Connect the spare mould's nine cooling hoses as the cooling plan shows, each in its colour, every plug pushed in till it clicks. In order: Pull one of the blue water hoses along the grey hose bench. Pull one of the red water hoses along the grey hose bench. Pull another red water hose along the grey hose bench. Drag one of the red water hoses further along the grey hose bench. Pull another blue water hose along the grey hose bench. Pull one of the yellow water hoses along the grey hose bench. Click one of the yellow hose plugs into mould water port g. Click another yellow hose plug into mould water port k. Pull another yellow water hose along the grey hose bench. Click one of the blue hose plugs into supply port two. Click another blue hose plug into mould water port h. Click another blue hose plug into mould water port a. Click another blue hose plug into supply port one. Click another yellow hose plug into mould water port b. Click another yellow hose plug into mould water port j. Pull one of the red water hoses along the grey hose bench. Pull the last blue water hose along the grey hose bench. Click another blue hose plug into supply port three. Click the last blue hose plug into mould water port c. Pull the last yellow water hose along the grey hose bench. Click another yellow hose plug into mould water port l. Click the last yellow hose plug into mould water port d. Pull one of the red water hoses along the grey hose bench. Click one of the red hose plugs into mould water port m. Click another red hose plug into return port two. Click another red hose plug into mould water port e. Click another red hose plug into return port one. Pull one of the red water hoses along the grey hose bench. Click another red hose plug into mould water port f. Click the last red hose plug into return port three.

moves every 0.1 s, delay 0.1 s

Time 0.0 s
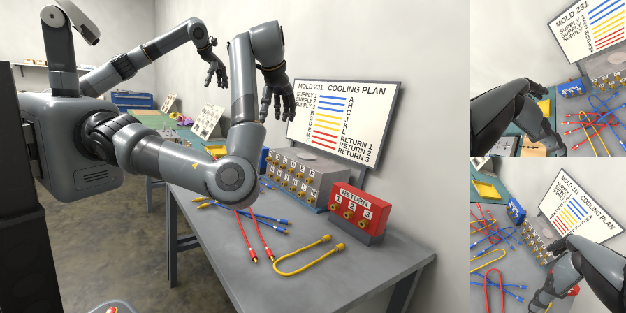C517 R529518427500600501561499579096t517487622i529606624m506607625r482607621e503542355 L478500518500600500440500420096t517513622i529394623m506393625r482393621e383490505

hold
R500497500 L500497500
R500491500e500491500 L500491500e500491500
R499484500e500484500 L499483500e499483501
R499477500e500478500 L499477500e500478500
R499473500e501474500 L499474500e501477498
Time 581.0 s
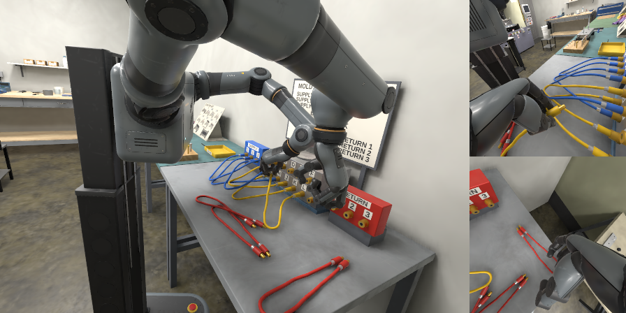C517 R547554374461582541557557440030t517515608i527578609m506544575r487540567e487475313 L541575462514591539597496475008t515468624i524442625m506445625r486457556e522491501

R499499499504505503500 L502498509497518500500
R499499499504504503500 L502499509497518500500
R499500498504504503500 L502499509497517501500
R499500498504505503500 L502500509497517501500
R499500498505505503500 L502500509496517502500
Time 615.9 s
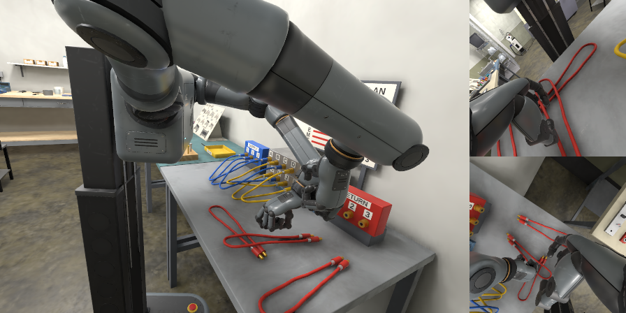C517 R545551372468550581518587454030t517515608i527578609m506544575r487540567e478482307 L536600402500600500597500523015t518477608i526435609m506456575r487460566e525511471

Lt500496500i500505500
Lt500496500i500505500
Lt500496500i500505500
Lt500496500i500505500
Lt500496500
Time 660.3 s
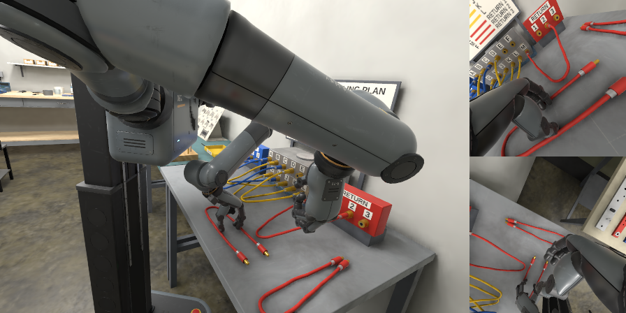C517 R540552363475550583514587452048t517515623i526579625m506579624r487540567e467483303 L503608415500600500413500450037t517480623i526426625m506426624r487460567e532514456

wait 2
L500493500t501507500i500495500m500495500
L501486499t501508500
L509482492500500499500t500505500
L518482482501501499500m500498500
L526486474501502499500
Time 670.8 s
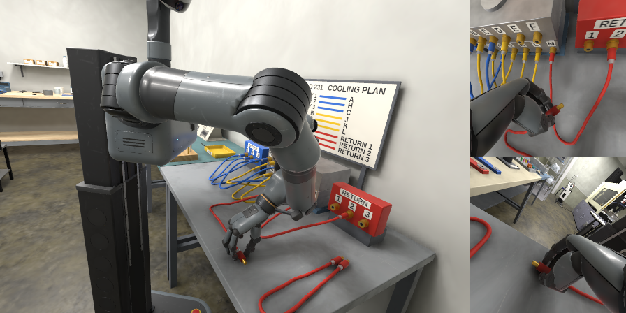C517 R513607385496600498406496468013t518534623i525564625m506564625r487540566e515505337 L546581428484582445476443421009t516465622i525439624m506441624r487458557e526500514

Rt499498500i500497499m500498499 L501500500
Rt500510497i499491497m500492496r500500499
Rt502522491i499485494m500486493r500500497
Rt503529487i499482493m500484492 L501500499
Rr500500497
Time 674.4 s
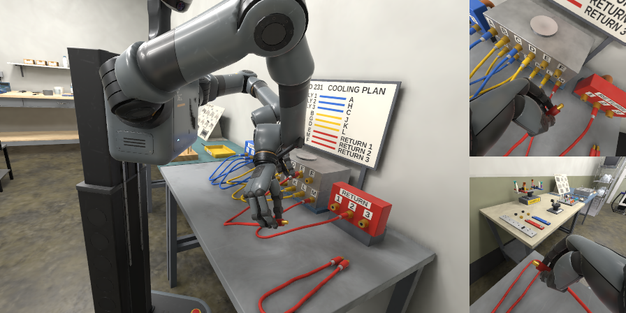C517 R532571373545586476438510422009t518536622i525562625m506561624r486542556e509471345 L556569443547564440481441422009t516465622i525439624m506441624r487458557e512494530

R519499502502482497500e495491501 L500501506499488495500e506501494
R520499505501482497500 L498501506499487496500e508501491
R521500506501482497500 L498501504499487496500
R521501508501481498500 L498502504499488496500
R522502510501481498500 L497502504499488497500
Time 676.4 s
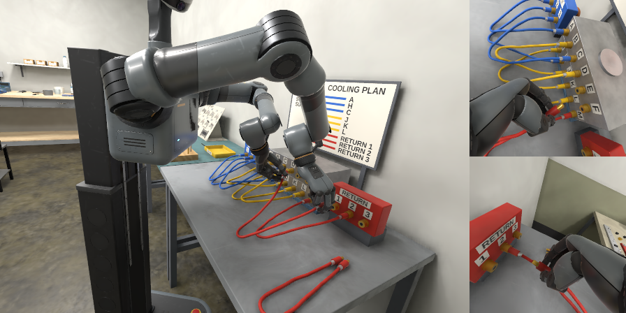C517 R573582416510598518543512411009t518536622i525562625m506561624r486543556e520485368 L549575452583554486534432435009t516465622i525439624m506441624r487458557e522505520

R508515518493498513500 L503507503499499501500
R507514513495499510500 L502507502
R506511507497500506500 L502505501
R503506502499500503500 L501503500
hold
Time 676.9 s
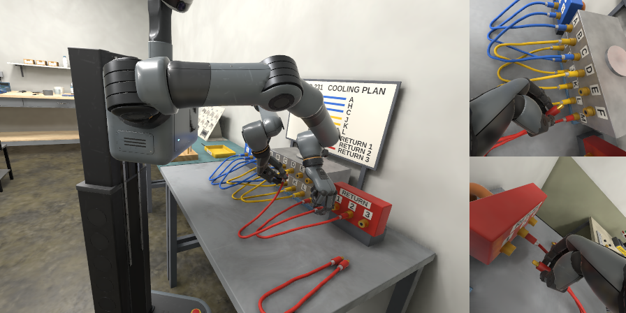C517 R576589423491599507543510410009t518536622i525562625m506561624r486543556e521497380 L551578453582555486535432436009t516465622i525439624m506441624r487458557e522507521

hold
hold
R506500504500499498500
R512501507500498498500
R515502509501498498500
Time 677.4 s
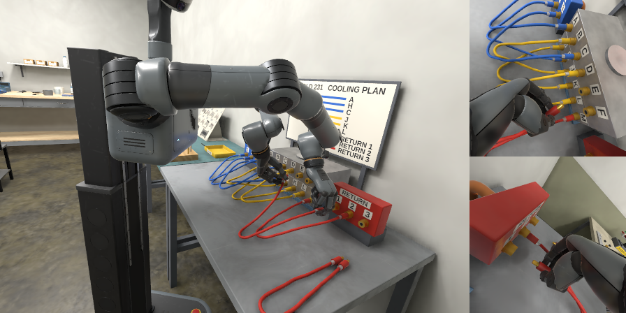C517 R577589424492599507544510411009t518536622i525562625m506561624r486543556e521498382 L551578453582555486535432436009t516465622i525439624m506441624r487458557e522507521

R515502509501499497500
R511501506
R507500503
R505499503
R505499502
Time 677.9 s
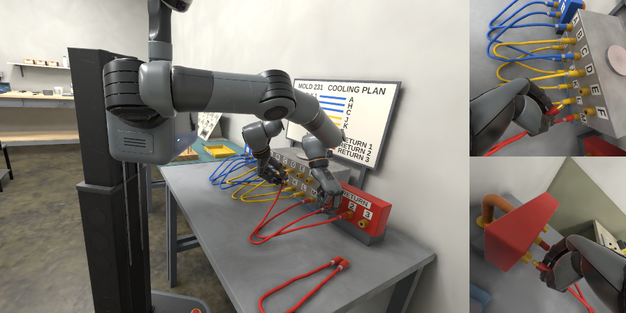C517 R584590427494600508545510411009t518536622i525562625m506561624r486543556e521502386 L551578453582555486535432436009t516465622i525439624m506441624r487458557e522507521

R505500502
R504500502
hold
hold
R501499501500501500500
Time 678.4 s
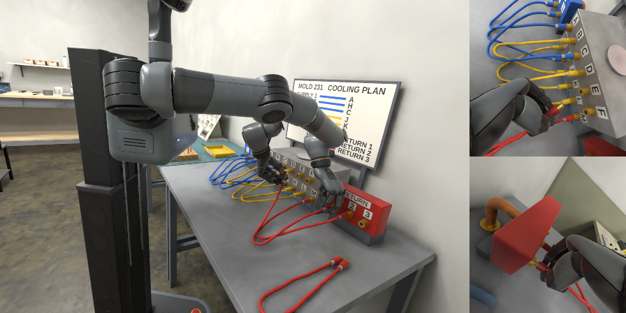C517 R585590428494599508545510411009t518536622i525562625m506561624r486543556e520504388 L551578453582555486535432436009t516465622i525439624m506441624r487458557e522507521

R502499502500502500500
R504500503501502500500
R506500504502501500500
R507499504503500501500
R506499505
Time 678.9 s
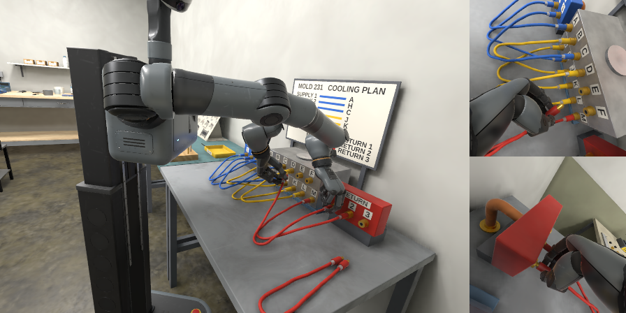C517 R587590429493599510542512410009t517536622i525562625m506561624r486543556e520507390 L550578453582555486535432436009t516465622i525439624m506441624r487458557e522507521

R506499506502499500500t506528487i498481493m500486494
R507499507503499500500
R507499507503500500500 L501500502
R506499506503500500500
R505499505503499500500
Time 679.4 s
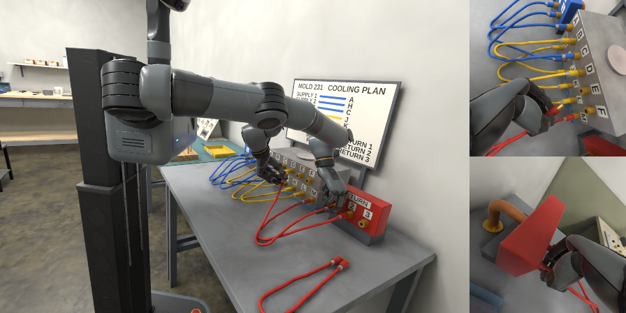C517 R588590430491599513542516411009t518537622i525563625m506562625r486543556e519508390 L550578453582555486535432436009t516465622i525439624m506441624r487458557e522507521

R506500504503499500500t503527487i498481493m500484492
R506500503503499501500
R507500503503499501500
R507499502503500500500
R507499502503500500500
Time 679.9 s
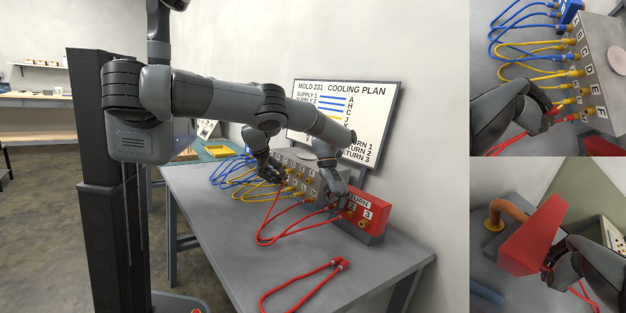C517 R588590430489598517542520411009t517536622i525562625m506562625r486543556e520509389 L550578453582555486535432436009t516465622i525439624m506441624r487458557e521506521

R507499504503499500500
hold
R504499503502499499500 L502502500
R501499501
R499499500 L502501501
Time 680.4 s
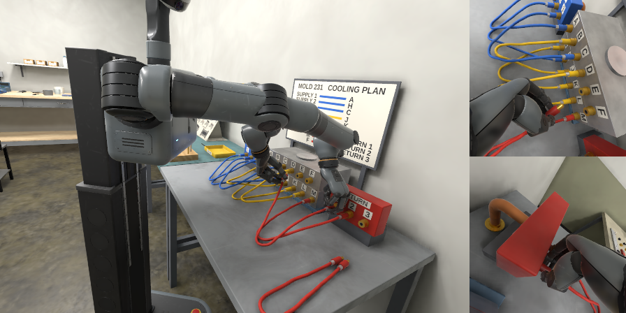C517 R588590430488597520542523412009t517536622i525562625m506561624r486543556e520508387 L550578453582555486535432436009t516465622i525439624m506441624r487458557e522507521

R498499499501500500500 L501500501
R497499499
R498499500
R498499499 L499499499
hold
hold
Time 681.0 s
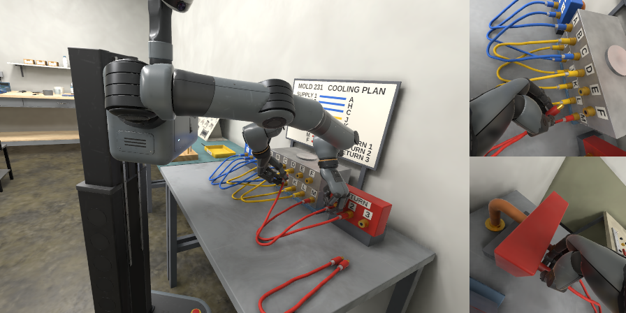C517 R588590430489597521542524412009t518536622i525562625m506561624r486543556e521506385 L551578453582555486535432436009t516465622i525439624m506441624r487458557e522507521

R499499500t502521491i499486495m500489495
R500499500t500508498i500495499m500496499
R500499500t500499500i500501500m500501500 L499500500
R499498500t500499500
R498495500499499500500t500499500i500502500m500502500
R497490499498499499500t500498500i500502500m500502500
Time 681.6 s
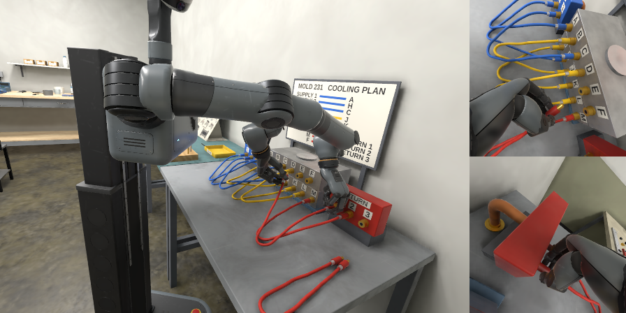C517 R588590429488597521542524412013t518534622i525564625m506563625r486543556e521506385 L551578453582555486535432436009t516465622i525439624m506441624r487458557e522507521

R491486496496499498500t500494500i500505500m500505500r500499502
R485484494495498497500t500488501i501510500m500511500r500499505 L499499501
R478487490495498497500t499488501r500499505
R475492488495498497500t499491501r500499505e498472486
R480496490496498498500r500499505
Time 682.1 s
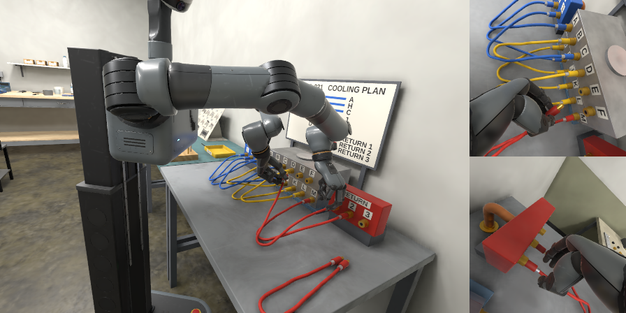C517 R580583425493599513546514412035t517522623i526574625m506573625r487542561e521493378 L551578453582555486535432436009t516465622i525439624m506441624r487458557e521507521

R487497493497499499500t500498500r500499504
R493498496r500499503 L500500499
Rt500499500
hold
L500500500
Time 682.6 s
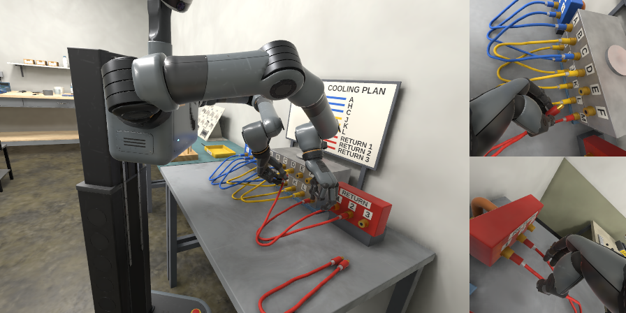C517 R575582422495599509547510412039t517519624i526575625m506574625r487540566e521489376 L551578453582555486535432436009t516465622i525439624m506441624r487458557e522507521

R500500500
hold
R500497499t500496500i500504500m500505500 L500499500
R499490498 L500498500
R496480495501500501500 L500495501500501502500
R492469488503501501500t500498500m500501500 L500493502500503506500
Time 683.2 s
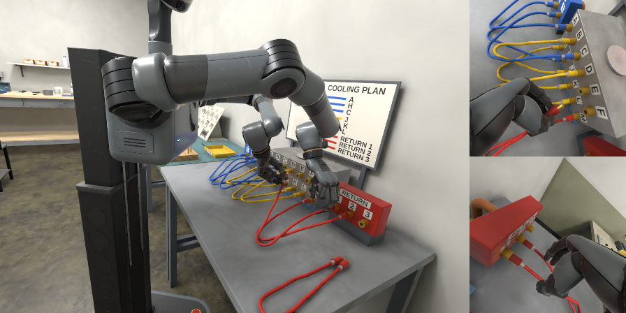C517 R575579422495599509547511412046t517516624i526578625m506579625r487540566e520486374 L551578453582556486535432436009t516465622i525439624m506441624r487458557e521506521

R488467482505501502500 L501492504501504511500
R485474477507502504500 L501493505501505514500
R484483474508502505500 L502495505501506516500
R485489474509502505500 L503496505502506517500
R484492474510503505500 L503497506503506517500e497493503
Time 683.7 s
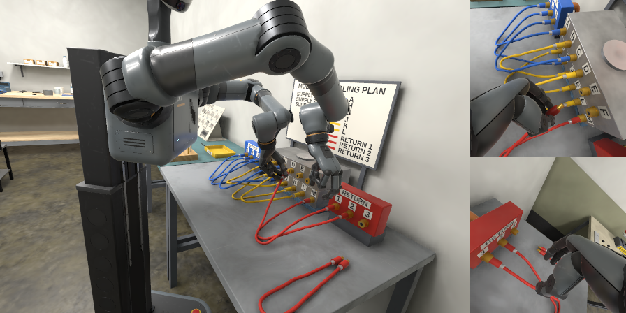C517 R568565411490597521544524413048t517515624i526579625m506579625r487540566e515476354 L551575456564574480545442432009t516465622i525439624m506441624r487458557e517502526

R483493473510503505500 L503498506503506516500e499495500
R483494472511503505500 L503498504503506516500e502499497
R482495471512503505500 L503499504504505516500
R480496469513503505500 L503501505506506515500
R479496466515503506500 L503502506508506514500
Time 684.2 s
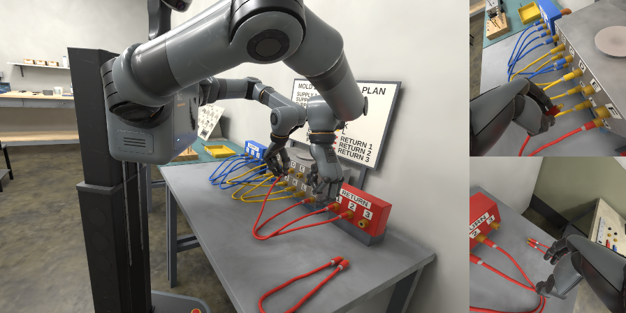C517 R559561396482589542536545418048t517515624i526579625m506579625r487540566e503476330 L551575459536591479552462424009t516465622i525439624m506441624r487458557e518501525

R478495464516503506500 L504503505508505512500
R477495464516504506500 L504504504508505511500
R478494466517504506500 L504505504507504510500
R479493467517503506500 L504506504504503509500
R480492468516503505500 L504508504502503508500
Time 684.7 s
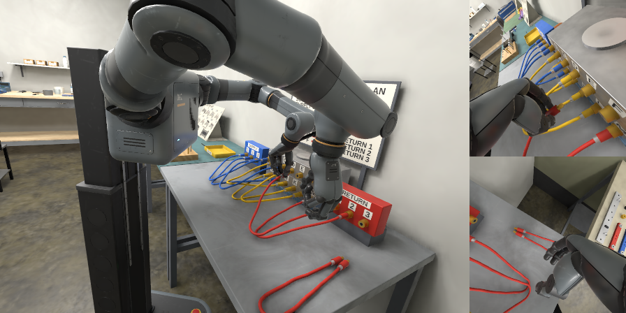C517 R548558376477570568524571434048t517515624i526579625m506579625r487540566e481483308 L552577461512599489551484416009t517465622i525439624m506441624r487458557e523504518

R480490470516504505500 L504509504501502507500
R483491475513503504500 L503508503500501505500
R488493482509502502500 L503506502499500503500
R494495490505501501500 L502503502
R498498497502500501500
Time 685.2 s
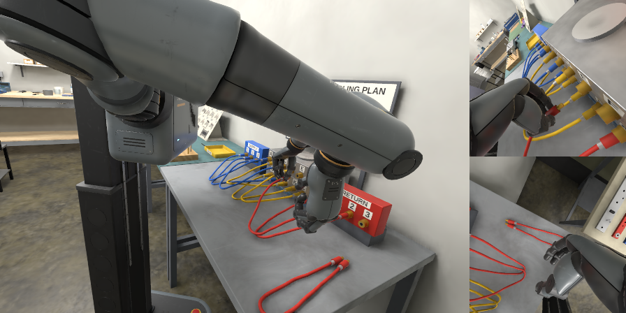C517 R540553363476551583515586451048t517515624i526579625m506579625r487540566e467485302 L554581463501599489551490415009t517465622i525439624m506441624r487458557e524506517

L500500501
L500500500
hold
L503499502500501501500
L508499506500502501500
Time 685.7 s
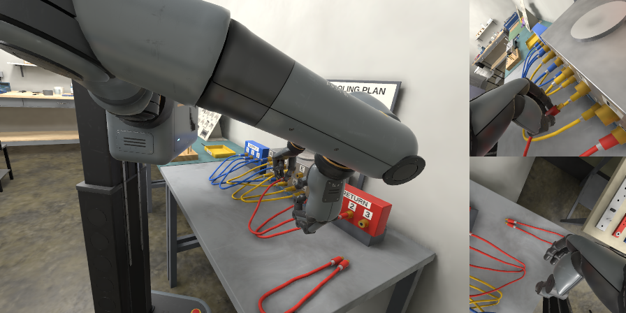C517 R540553363476550583514587452048t517515624i526579625m506579625r487540566e467485302 L554581463501599488551489415009t517465622i525439624m506441624r487458557e524506517

L512498509500502501500
L514498510500502500500
L513499508500502500500
L509499505
L505499503
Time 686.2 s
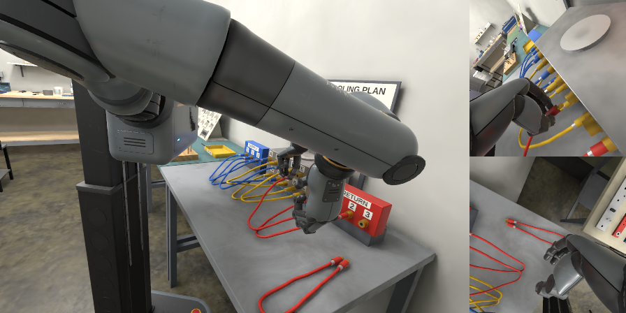C517 R540552363476550583514587452048t517515624i526579625m506579625r487540566e467485302 L560581468500599488548490413009t517465622i525439624m506441624r487458557e524505517

L505500502
L505500502
L504500502
L503500502
hold
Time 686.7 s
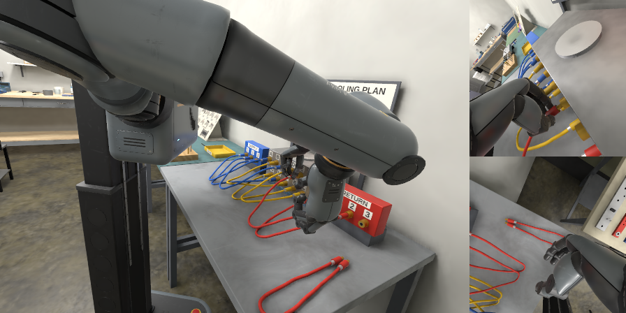C517 R540552363476550583514587452048t517515624i526579625m506579625r487540566e467485302 L563581469500599488548490413009t517465622i525439624m506441624r487458557e524505517

hold
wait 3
L501499501
L503499501500499500500
L505500502499499499500
L506500502498500499500
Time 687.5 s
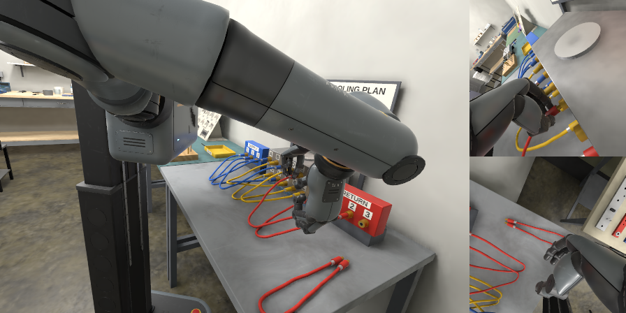C517 R540552363476550583514587452048t517515624i526579625m506579625r487540566e467485302 L563580469500599488549490413009t516465622i525439624m506441624r487458557e524505517

L507500503498500499500
L507500503498500499500
L508499502498500498500
L509500502497500498500
L509500502
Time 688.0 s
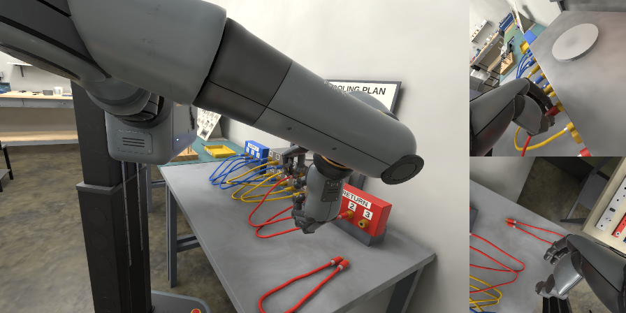C517 R539552363476550583514587452048t517515624i526579625m506579625r487540566e467485302 L565580470502599485548486414009t516465622i525439624m506441624r487458557e523505518

L509500502498500498500
L508501502498500498500
L506501503497501498500
L505500504
L506501505498500498500
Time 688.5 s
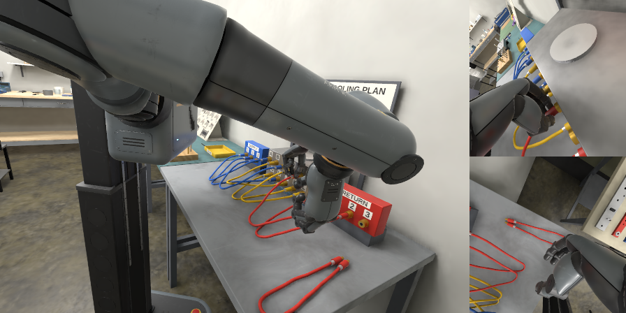C517 R539552363476550583514587452048t517515624i526579625m506579625r487540566e467485302 L566580471504598480548481414009t516465622i525439624m506441624r487458557e522505520

R502501501 L506501505498500498500
L506501505498500498500
L507500504498500498500
L507500503498500499500
L505500502
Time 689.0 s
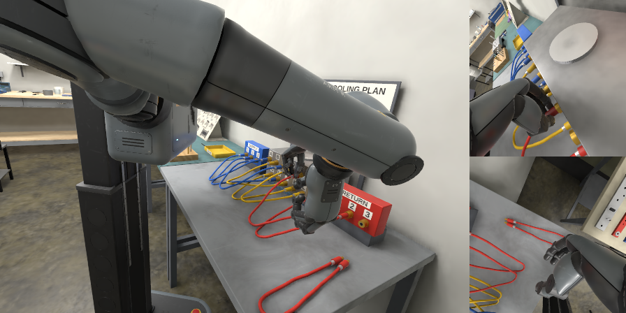C517 R539552362476550583514587452048t517515624i526579625m506579625r487540566e467485302 L566580471505597477547477415009t516465622i525439624m506441624r487458557e520504522

L502500501
L499500500
L497500499t505470486i498519493m500516492r500499500
hold
hold
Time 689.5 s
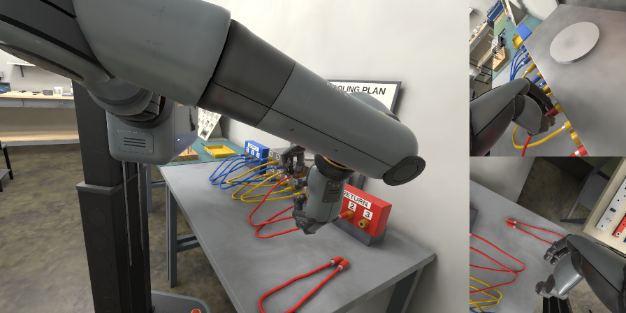C517 R540553363476550583514587452048t517515624i526579625m506579625r487540566e467485302 L565580471506597477547477415009t517466622i525439624m506442624r486457556e520504523

hold
L499500499499500500500t504470487m500515493
L500500500t503479493i499511496m500508496r500501502
Lt501500499i500497499m500494499r500503506
L499499499500500500500t500514501i501487500m500486500r500501507
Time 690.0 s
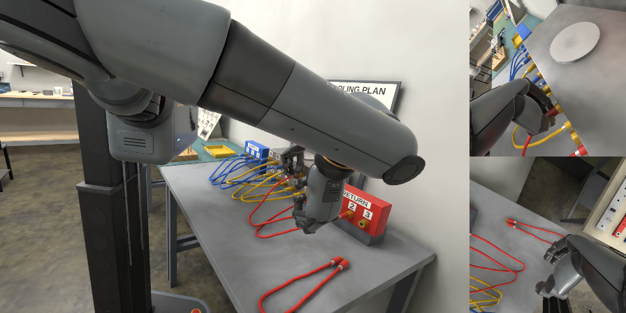C517 R540553363476550583514587452048t517515624i526579625m506579625r487540566e467485302 L565580471506597476547476415010t517466623i525439625m506441624r487458559e520504523

L499495499501500500500t500516501i501485500m500484501r500501508
L497490498503500500500t500515501
L491486495505500500500t500506500i500495500r500501503
L485485491506500500500i500499500m500499500
L479488488507501501500i500501500
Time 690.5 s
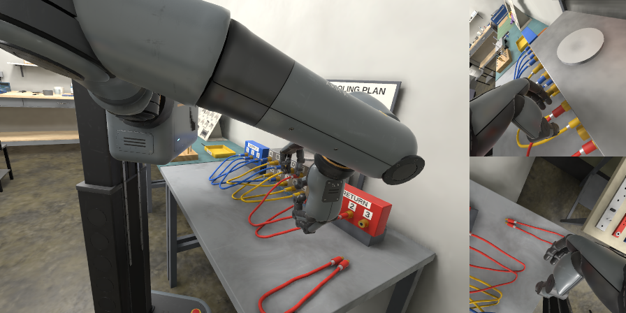C517 R540553363476550583514587452048t517515624i526579625m506579625r487540566e467485302 L562575469506598482547482414041t517482623i526424625m506425625r487460567e521502522

L475493486507501501500e506492490
Re501497501 L480496488505500500500e505489488
L487497493504500500500e504492492
L494498497e502496496
hold
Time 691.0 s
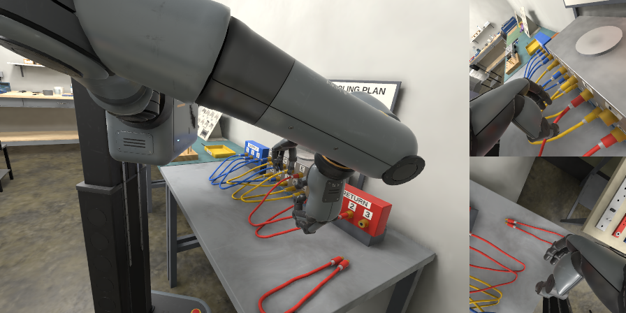C517 R540553363476550583514587452048t517515624i526579625m506579625r487540566e467485302 L553572463505599491547490412040t517482623i526425625m506425625r487460567e523498517

hold
hold
R499503499498501500500t500503500i500496500m500497500 L499500500t500503500i500497500m500497500
R497507498495502499500t500506500i499494500m500495500 L499499501t500504500i500496500m500496500
R495512497491503498500i499493500m500495500 L498497503499500500500t500503500
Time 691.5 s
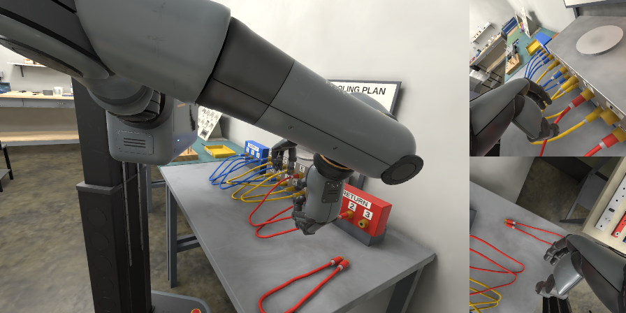C517 R540554362477553582514585449043t517517624i526576625m506577625r487540566e466485302 L553572464505599491547490412044t517484623i526423625m506423625r487460567e523498517

R493518495487505497500t500505500i499493500m500495500 L496496506498500500500
R492522494484506497500t500504500i499493500m500495500 L494495511497501499500
R492524494483506498500t500504500i499493500m500495500 L491493515495503497500
R492526494483506498500t500504500i499492500m500494500 L488491520492504496500
R491527494483506498500t500505500i499492499m500494500 L486490525489505496500
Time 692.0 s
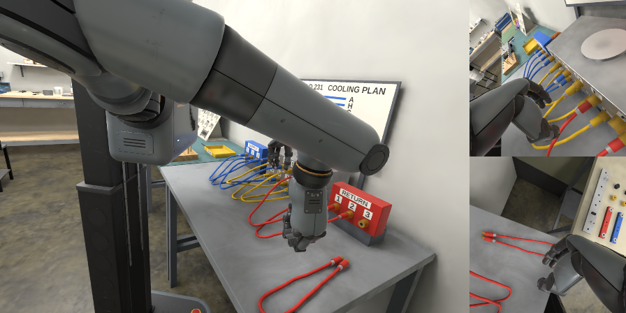C517 R536568358489575565512566426027t517524624i525565625m506569625r487540566e466484302 L549569470509598482543480412047t517485623i526421625m506421625r487460567e515495528

R491527494484506499500t500505500i499492499m500494500e513498503 L484489529486506495500
R492525494485506499500t500505500i499493500m500494500e517497505 L482489531485507495500
R492523495485505500500t500505500m500494500 L482489530485507495500
R493521495486505500500t500505500i499494500m500494500 L483490529485507495500
R494519495487505500500t500506500m500494500 L484491528484507496500
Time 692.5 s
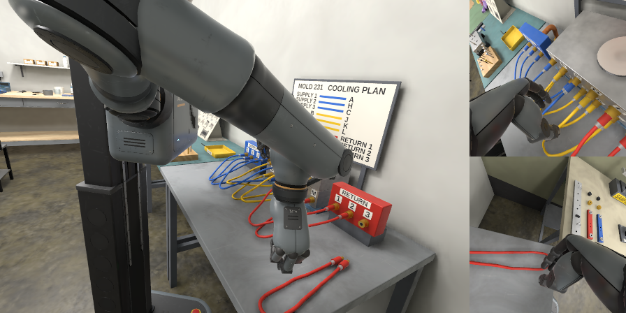C517 R532582354498590543505543410010t517531624i524555625m506559625r487540566e475484305 L539563484516588455528452417047t517485623i526421625m506421625r487460567e480486546

R495517496488505500500t500506500m500494500 L485491528484507497500
R496515497488504500500t500506500m500494500 L485491527484507497500
R496514497487504501500t500506500 L486492526484507497500
R496513497487505501500t500506500 L487492526484507498500e451497493
R497511498487505501500t500505499i500498499m500497499 L488492526484507498500
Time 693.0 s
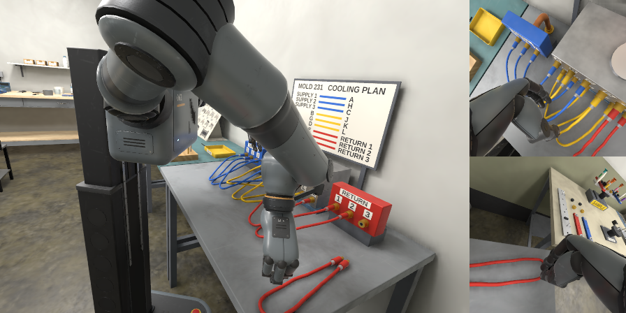C517 R530590351501598520496520402000t517539624i524552625m506552625r487540566e488486311 L530558498514569429514428432047t517485623i526421625m506421625r487460567e447480544

R497510499487505502500t502513495i499493497m500493496r500500498 L488493524484507498500
R498509499487505502500m500494497r500500497 L488494522486507498500
R499506499490503501500t501508497i500495498m500497498r500500497 L491495516489505499500
R499503499494502501500t501502499i500498499m500501500r500500497 L495497510493503500500
Rt500502499m500501500r500500497 L497498505497502500500
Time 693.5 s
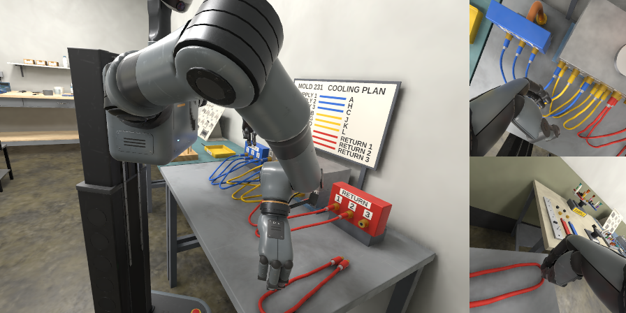C517 R529594350500600501489501401000t516541623i524551625m506550624r487540563e498490318 L524554507508550414505414450047t517485623i526421625m506421625r487460567e435481540

Ri500498499m500499500
R500501500500500500500r500501498 L500500499
Rr500501500
R500501500
R502507500
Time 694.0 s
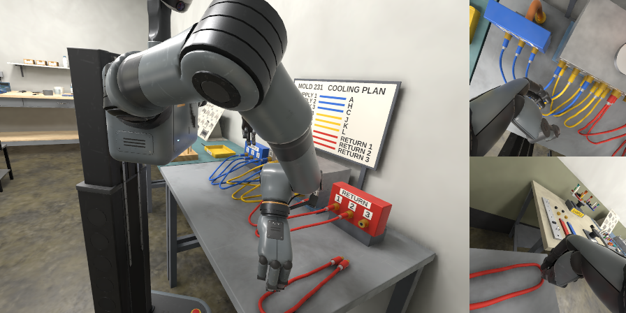C517 R529595350500600500489500401000t516540623i524552624m506550624r487541561e499490319 L524554507507550414504413451047t517485623i526421625m506421625r487460567e435481540

R504514500
R505518500
R505518500
R502516502t501504499
R498512505
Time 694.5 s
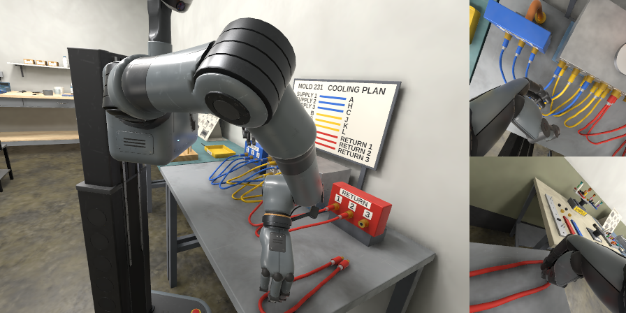C517 R531604350500600500488500401000t516540623i524552624m506550624r487541561e503496321 L524554507507550414504413450047t517485623i526421625m506421625r487460567e435481540

R491506513
R486501521e509502509
R483500525499501500500e511502511
R483500526t501509497i499492498m500496498e512505513
R484500527500502500500t503521491i499486495m500490494
